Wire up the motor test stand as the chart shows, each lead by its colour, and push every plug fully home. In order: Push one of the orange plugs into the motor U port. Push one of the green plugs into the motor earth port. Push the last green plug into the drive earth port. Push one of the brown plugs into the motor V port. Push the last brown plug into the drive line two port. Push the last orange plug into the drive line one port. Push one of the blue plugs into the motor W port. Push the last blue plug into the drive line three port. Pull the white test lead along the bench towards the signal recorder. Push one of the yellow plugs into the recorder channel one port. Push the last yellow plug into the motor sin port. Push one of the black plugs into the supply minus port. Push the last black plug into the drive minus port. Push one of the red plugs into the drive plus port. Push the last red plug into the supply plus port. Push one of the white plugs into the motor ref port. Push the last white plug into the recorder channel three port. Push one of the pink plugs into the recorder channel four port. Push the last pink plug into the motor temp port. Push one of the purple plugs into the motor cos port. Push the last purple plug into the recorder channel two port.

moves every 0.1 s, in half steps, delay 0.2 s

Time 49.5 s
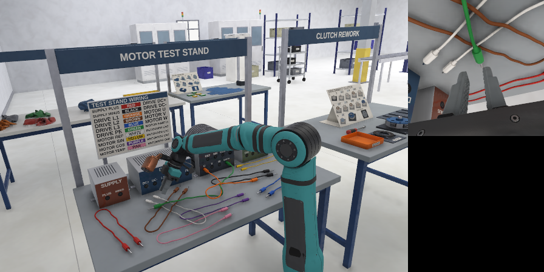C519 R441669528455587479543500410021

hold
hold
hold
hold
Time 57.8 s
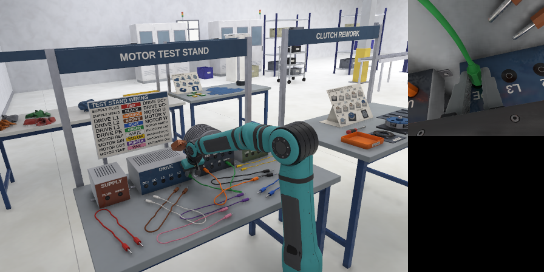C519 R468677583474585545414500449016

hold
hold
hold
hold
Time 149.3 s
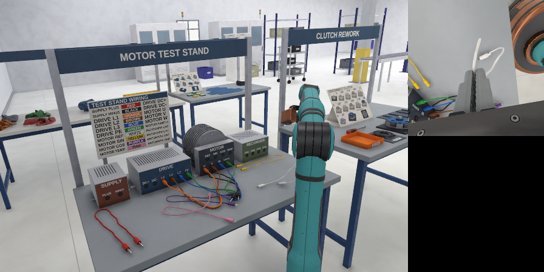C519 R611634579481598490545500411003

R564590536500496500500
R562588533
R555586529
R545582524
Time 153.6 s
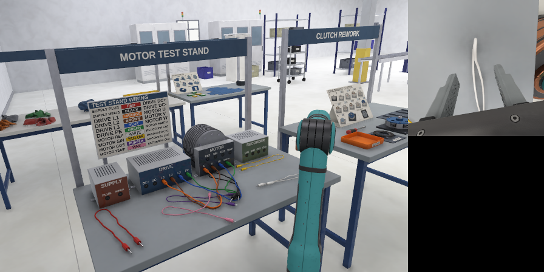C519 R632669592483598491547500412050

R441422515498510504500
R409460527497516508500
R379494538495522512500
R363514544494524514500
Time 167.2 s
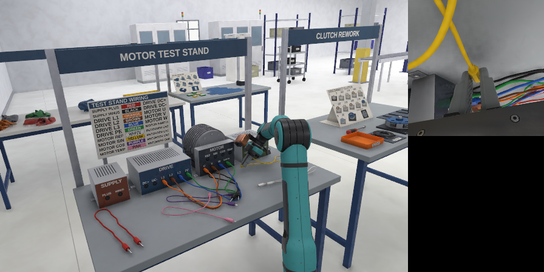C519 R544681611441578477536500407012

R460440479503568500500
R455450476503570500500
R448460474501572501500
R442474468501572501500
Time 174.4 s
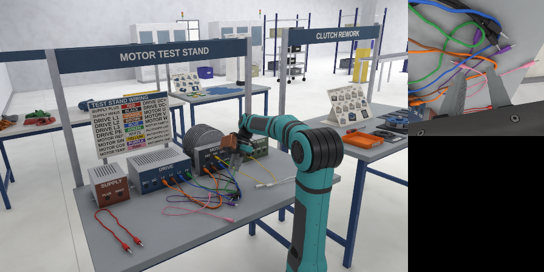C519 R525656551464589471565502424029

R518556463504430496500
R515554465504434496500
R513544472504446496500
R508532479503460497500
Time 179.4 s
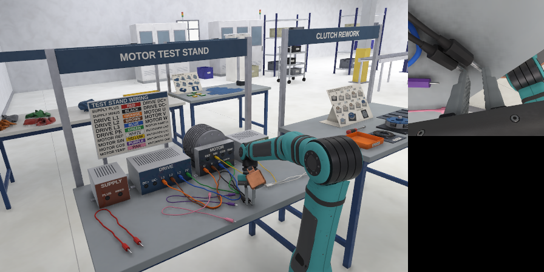C519 R541684521496591459599500489013

R512480492500450500500
R506488495500466500500
hold
hold
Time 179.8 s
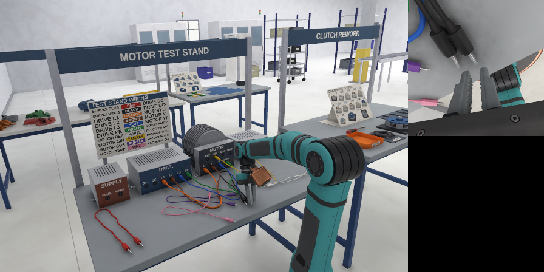C519 R543681520507591460599500515013

R501498499
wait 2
R500500500500510500503
R501502501500520500500
R501508504500530500500
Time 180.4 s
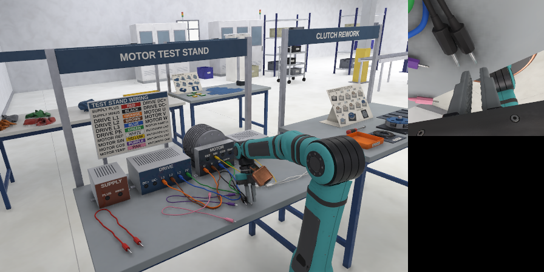C519 R543681520509591460598499520013

R501512507500534500500
R501518507500526500500
R501520507
R501518504
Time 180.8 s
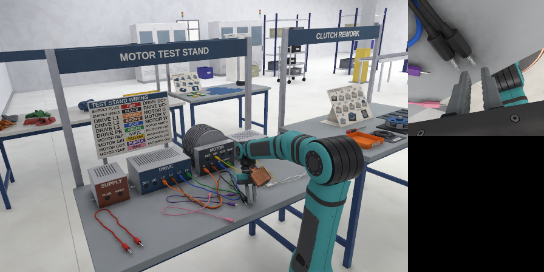C519 R543682520503591459600499506016

R501514501
R500508500
hold
hold
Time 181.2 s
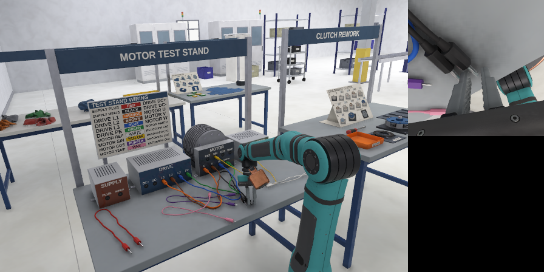C519 R543685521501591459600499500016

R501500499501500501484
hold
hold
R500498497
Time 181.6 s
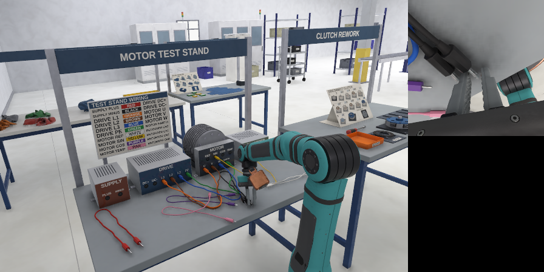C519 R543686522500591459600499500012

hold
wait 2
R505496503
R512496508501502499500
R519496515
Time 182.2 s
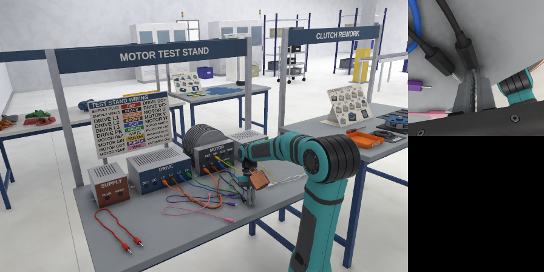C519 R543686521500591459600500500005

R526498520
R526498520
R523500517
hold
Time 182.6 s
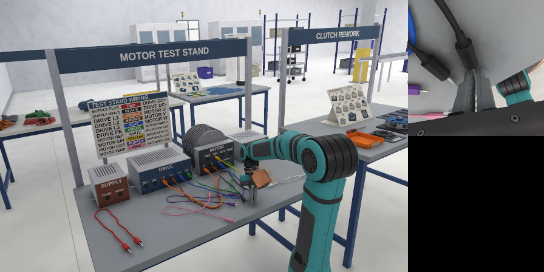C519 R545686524500592460600500499005

R507498505500500500525
R503498500
hold
hold
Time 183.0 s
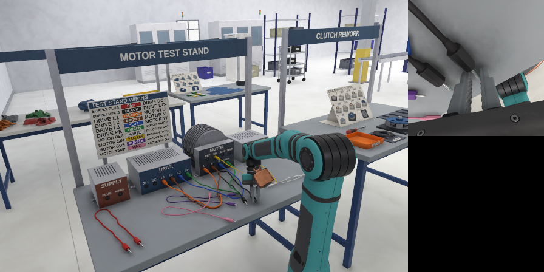C519 R548686526500591460600499499024

hold
hold
R500484506
R499466511500500500493
R495440521507498499500
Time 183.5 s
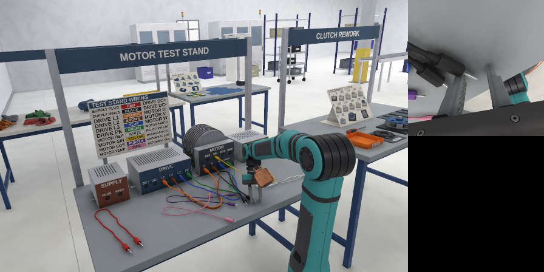C519 R548686526500591460600499499030

R490422525516496499500
R477414523530490500500
R464420516537486502500
R448444511525482501500
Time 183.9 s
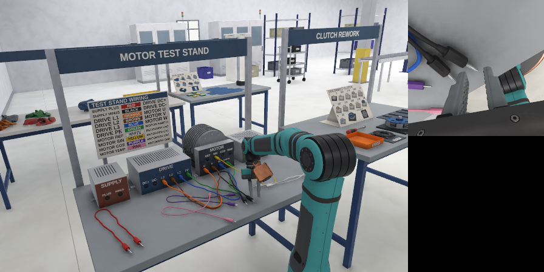C519 R548680528500592461600499499023

R438472512504482502500
R444498512486484499500
R457512509477488499500
R476510503483494499500
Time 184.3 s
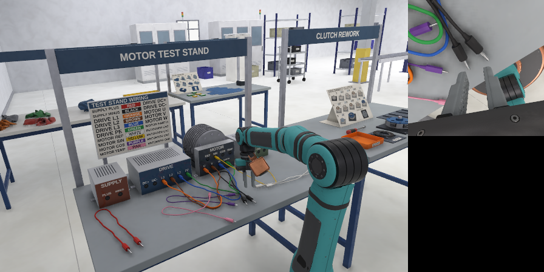C519 R540668532503597476600499508023

R489506499489498499500
hold
hold
hold
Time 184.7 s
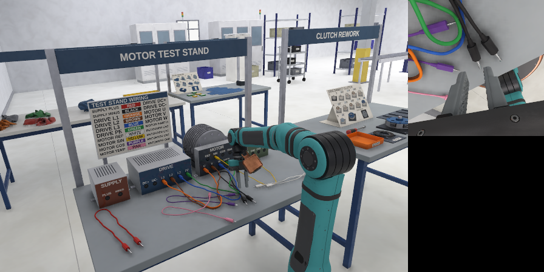C519 R535670533505594467599499513023

R502508487499502501489
R504520475496504501500
R508538458493510501500
R510550448492512500500
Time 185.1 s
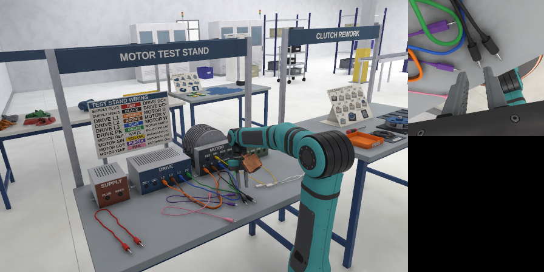C519 R534671533505594465599500513017

R508558455492512500500
R506556471
R503548489496504498500
R503536500497502500500
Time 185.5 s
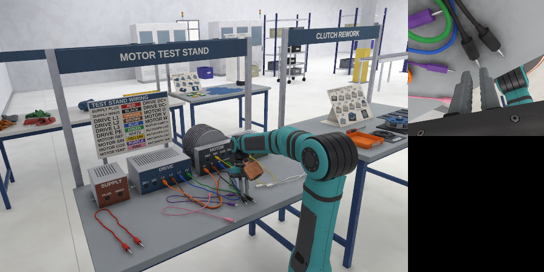C519 R536677527503592462600500508012

R503524503
R500514503
R501508501
hold
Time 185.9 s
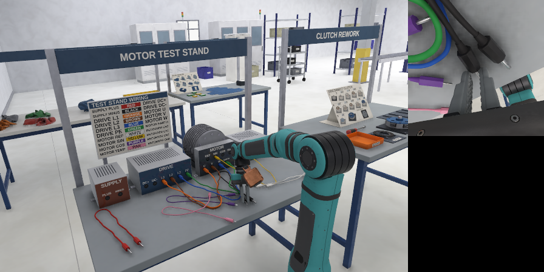C519 R536685525502591459600500505012

hold
R501502499501500499488
hold
hold
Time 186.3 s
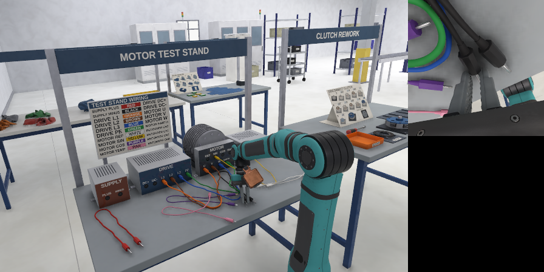C519 R536686525502591459600500505012

hold
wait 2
R498498491
R495498483
R491498468
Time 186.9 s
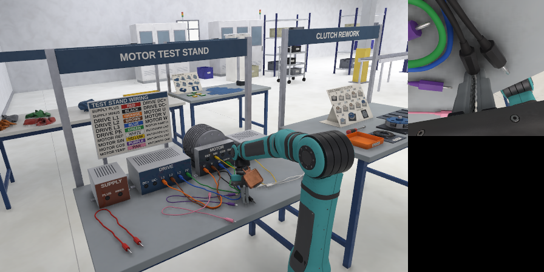C519 R536686525503591460600500505005

R488498460499502501500
R487500461
R488502468
R493502480
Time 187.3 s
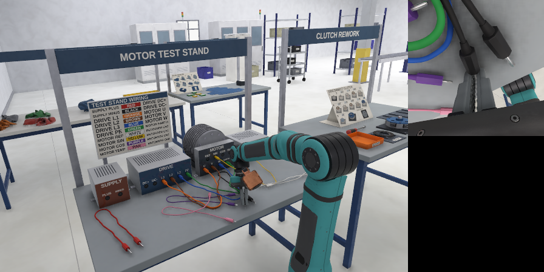C519 R535686521502591460600500505005

R497502487500500500526
hold
hold
hold
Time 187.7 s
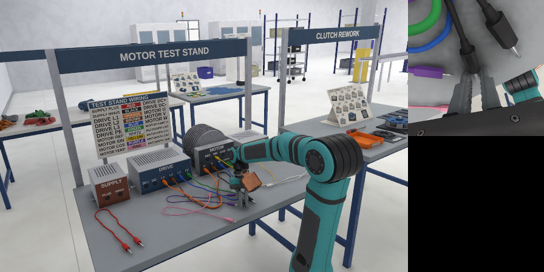C519 R533686518502591460600500505024

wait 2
R502488511503498500500
R504478526507496502497
R506468543510492502500
R506470548510490502500
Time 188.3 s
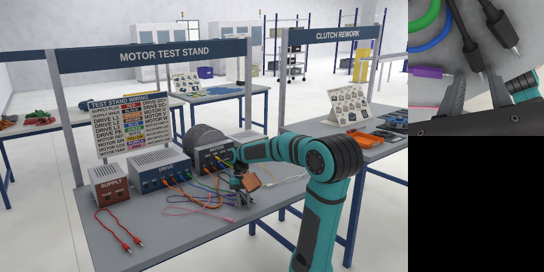C519 R533686518502591460600500505031

R505490541508492500500
R503514524
R502524511
R501522501
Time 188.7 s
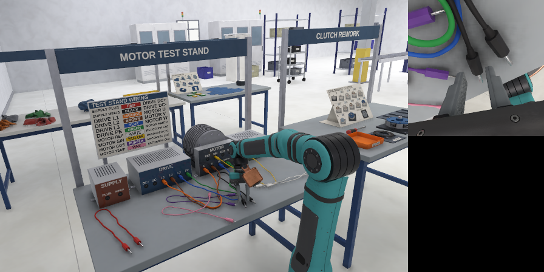C519 R534682525503593464600500509028

R500512500
hold
hold
hold
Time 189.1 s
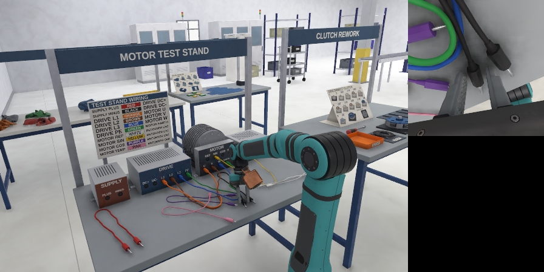C519 R534686527503594465599500510028

R501498499501500501472
hold
hold
hold
